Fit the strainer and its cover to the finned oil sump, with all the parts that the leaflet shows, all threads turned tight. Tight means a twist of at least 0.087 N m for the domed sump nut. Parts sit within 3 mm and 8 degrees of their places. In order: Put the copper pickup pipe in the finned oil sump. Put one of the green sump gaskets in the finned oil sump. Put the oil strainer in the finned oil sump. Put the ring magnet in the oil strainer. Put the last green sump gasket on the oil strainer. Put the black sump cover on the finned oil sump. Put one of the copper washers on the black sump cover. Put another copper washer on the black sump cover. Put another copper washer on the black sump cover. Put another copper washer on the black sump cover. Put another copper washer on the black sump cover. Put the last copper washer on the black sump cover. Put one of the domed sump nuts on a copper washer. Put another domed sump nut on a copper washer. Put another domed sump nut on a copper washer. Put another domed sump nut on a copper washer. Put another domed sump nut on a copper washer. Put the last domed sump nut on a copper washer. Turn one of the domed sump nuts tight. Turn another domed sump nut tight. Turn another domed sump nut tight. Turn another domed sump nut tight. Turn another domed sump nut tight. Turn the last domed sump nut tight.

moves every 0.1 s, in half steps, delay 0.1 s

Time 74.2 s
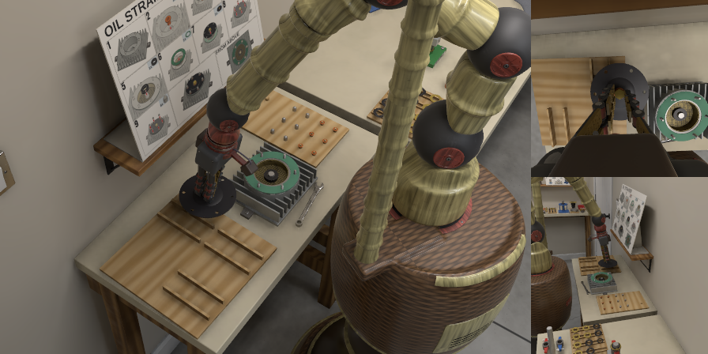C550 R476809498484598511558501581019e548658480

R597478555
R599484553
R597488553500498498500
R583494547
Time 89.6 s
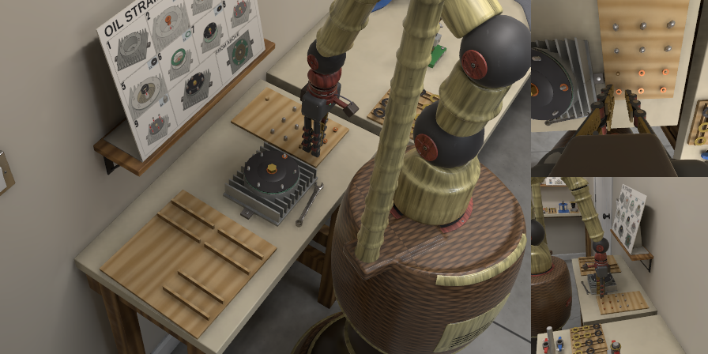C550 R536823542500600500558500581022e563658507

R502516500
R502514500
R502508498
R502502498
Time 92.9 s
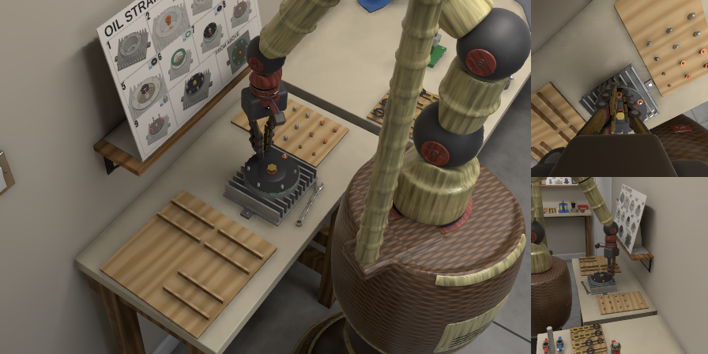C550 R503812530500600500591500541010e552655498

R502506498
R502508498
R502504498
R502500498
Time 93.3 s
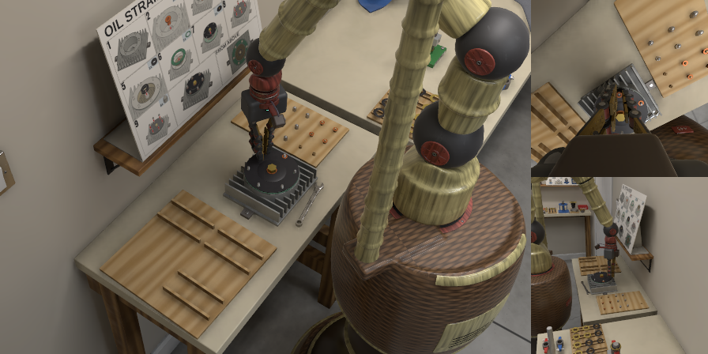C550 R503813530500600500591500541010e551656498

R504500498
hold
R504500502
R502500502
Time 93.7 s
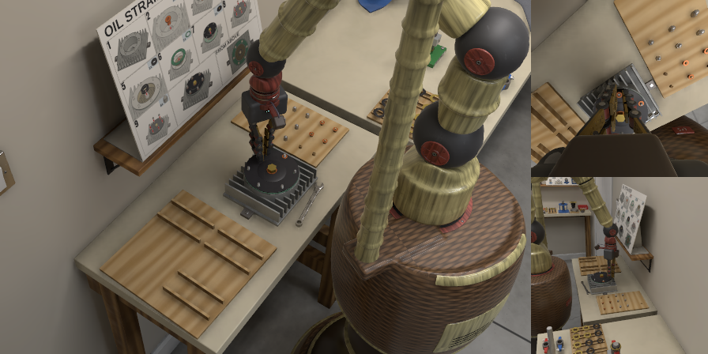C550 R503814530500600500591500541010e551656498

R500500502
R500498500
R500498498
R500500498
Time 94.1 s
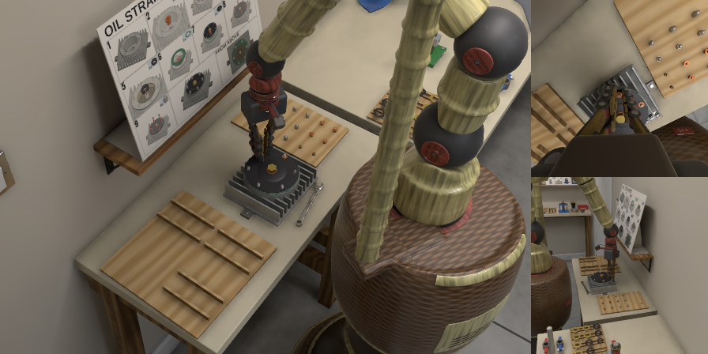C550 R503814530500600500591500541010e550656499

R502500498
hold
R502502498
hold
hold
R502496498500500500506
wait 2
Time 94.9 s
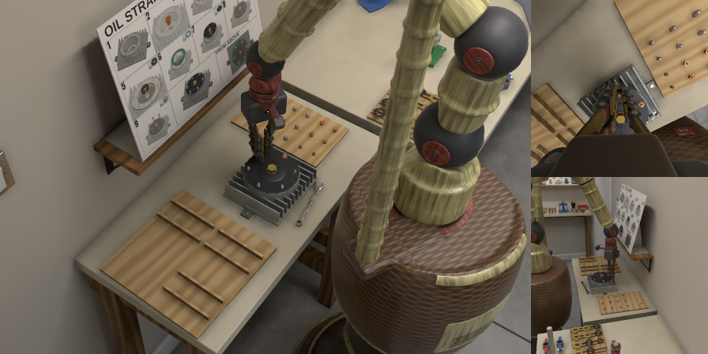C550 R503815530500600500591500541010e550657499

R502498500
hold
hold
R504490500
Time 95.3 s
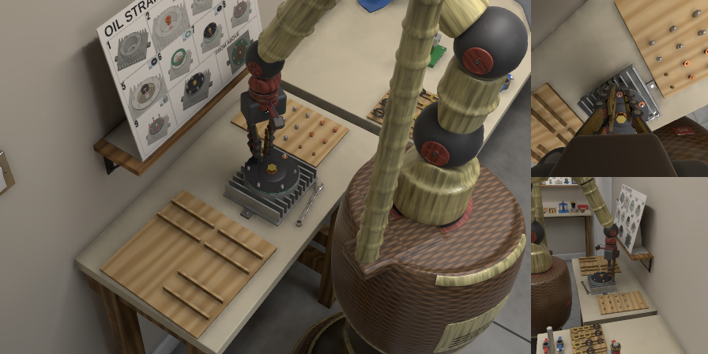C550 R503815530500600500591500541016e550657499

R506478501500498500500
R519468512500492500506
R541466533502484500500
R561474551500476500500
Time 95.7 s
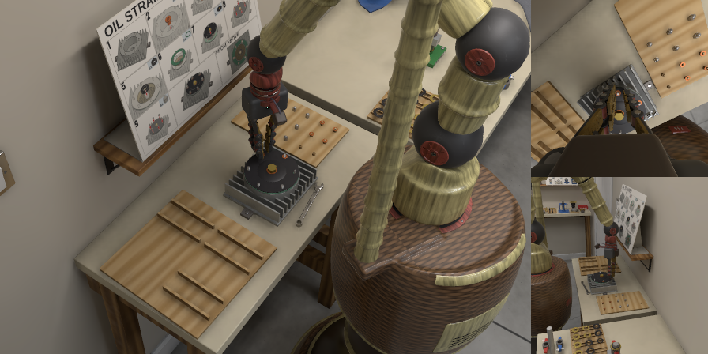C550 R504811531500600500590500544016e553654498

R572488562500470500500
R575504567500468500500
R573516564502466498500
R570526560502466498500
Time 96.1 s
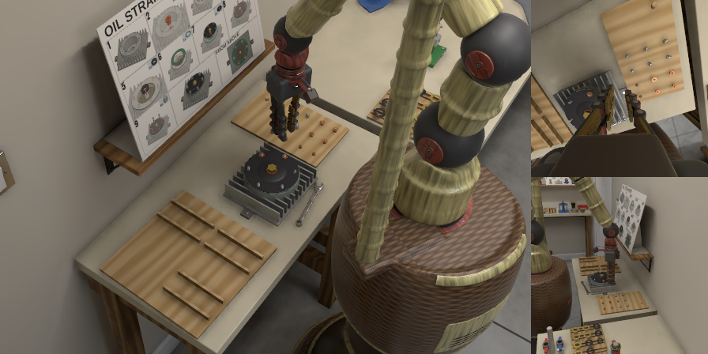C550 R518809544499600499579501561022e561652502

R566534556502468498500
R555538546502474498500
R537536530502482498500
R520528516502490498500
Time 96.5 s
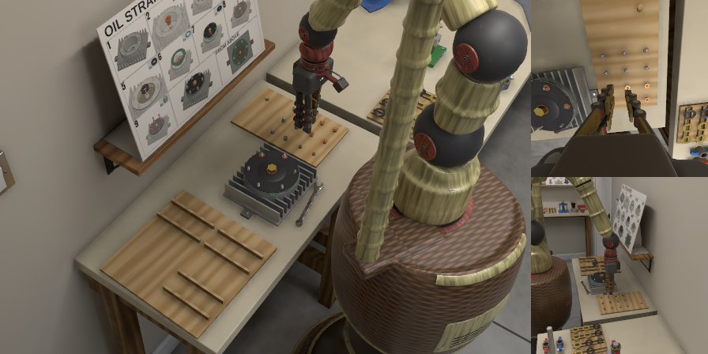C550 R532816556499600499563501578022e563656511

R511520507502494498500
R506512503
R504508500
R504504500
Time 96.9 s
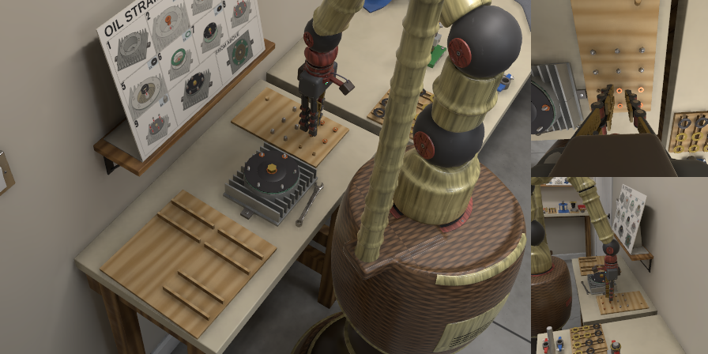C550 R535821558500600500558500581022e562659515

R504502500
R502500498
hold
hold
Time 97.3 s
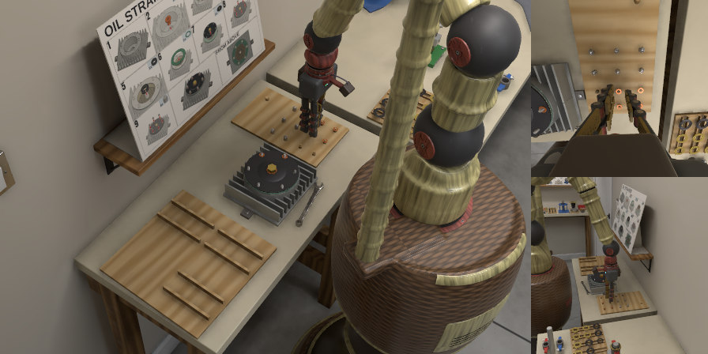C550 R535822558500600500558500581022e561660516

hold
R502500500
R502506498
R502512498
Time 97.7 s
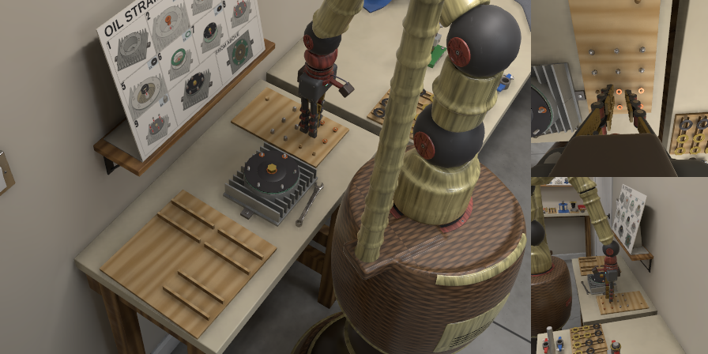C550 R535823558500600500558500581022e561660516

R502516498
R502512498
R502506498
R502502500
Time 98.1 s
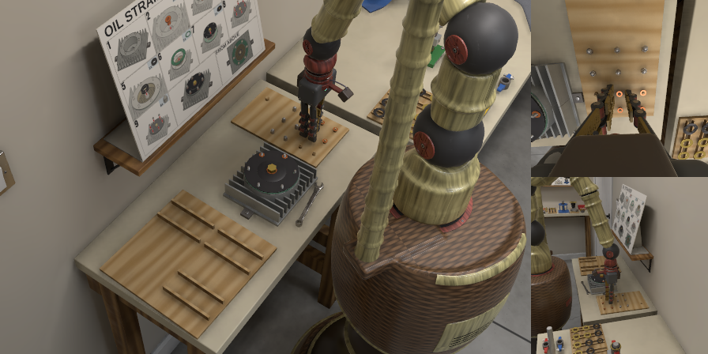C550 R535826558500600500558500581022e560663518

hold
hold
R502498498500500502487
hold
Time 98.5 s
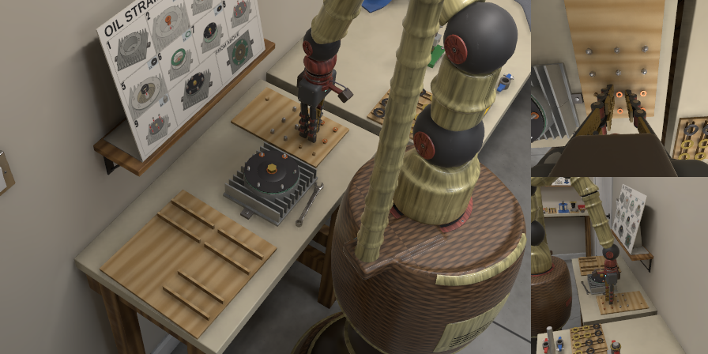C550 R535827558500600500558500581022e560663519

hold
hold
hold
hold
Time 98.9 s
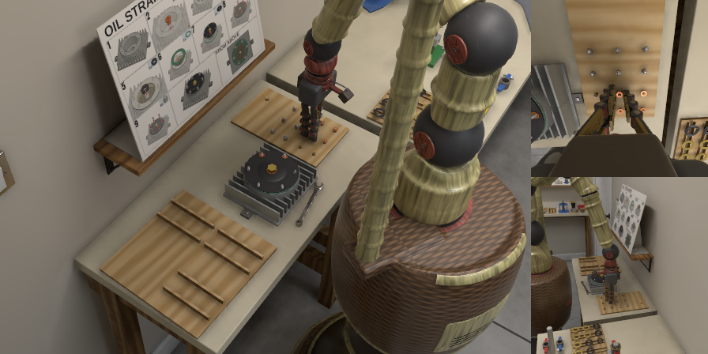C550 R535827558500600500558500581014e560663519

hold
hold
R500480498500500500497
R497462492
R479448475
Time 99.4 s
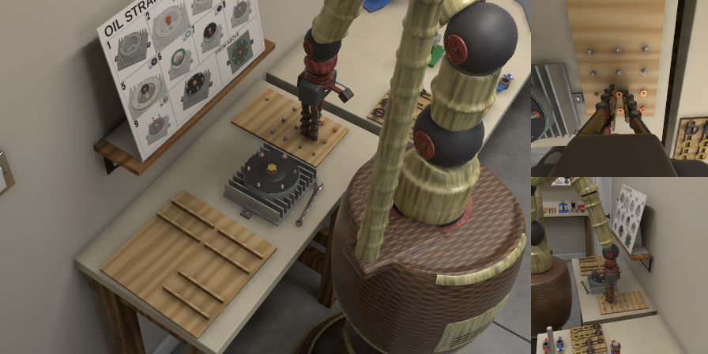C550 R535826558500600500558500581011e560662518

R461444455
R446448442
R437456435
R435464432
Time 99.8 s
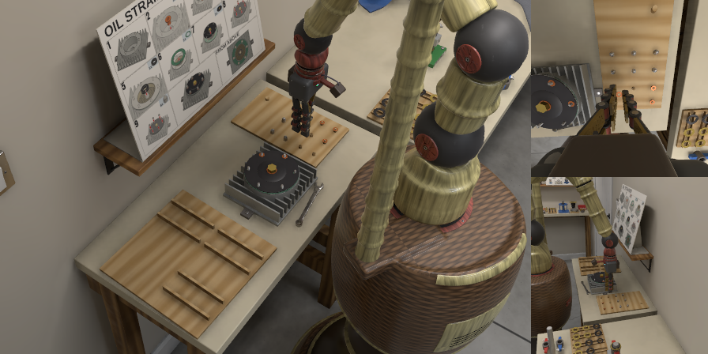C550 R527815550500600501558499581011e561655507

R433468432
R433474428
R433480428
R433486430
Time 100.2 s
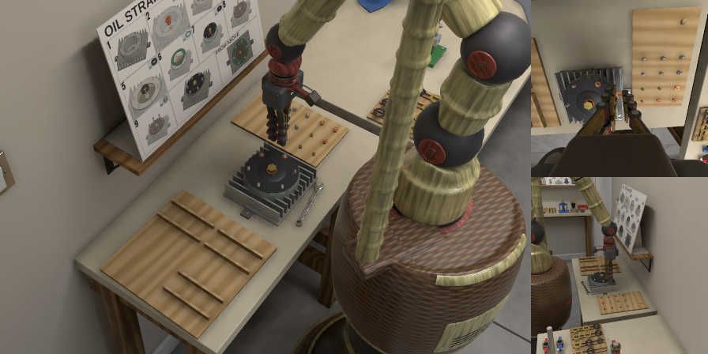C550 R512808535500600501558499581010e558652498

R437494435
R451506448
R470514464
R484516480
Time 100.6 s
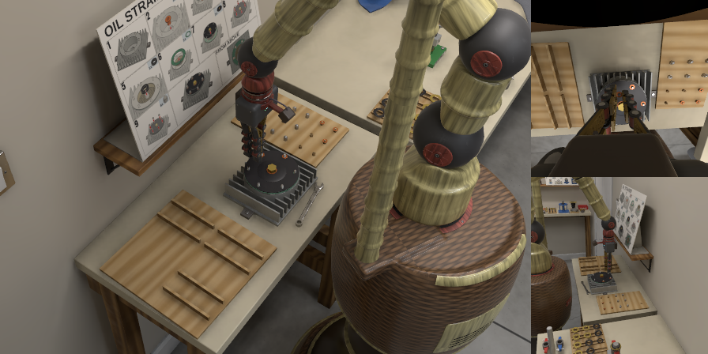C550 R498807522501600501558499581010e552652493

R493514489
R498508496
R500504498
hold
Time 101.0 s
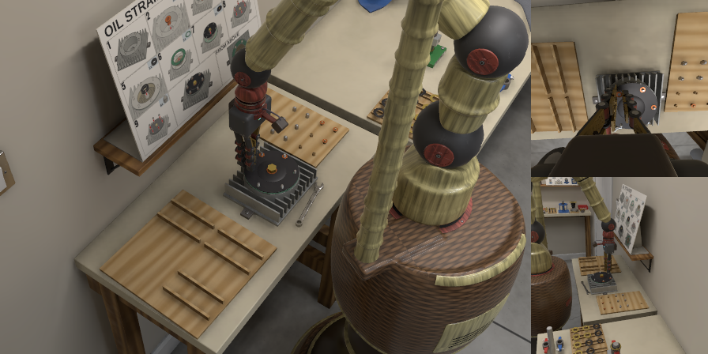C550 R496811519500600500558500581010e549654493

R502500498
hold
hold
hold
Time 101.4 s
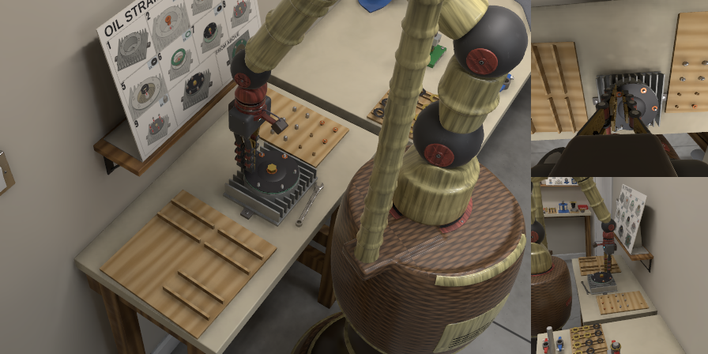C550 R495811519500600500558500581010e548654493

R502500498
R502506498
R502506498
R502504498
R504500498
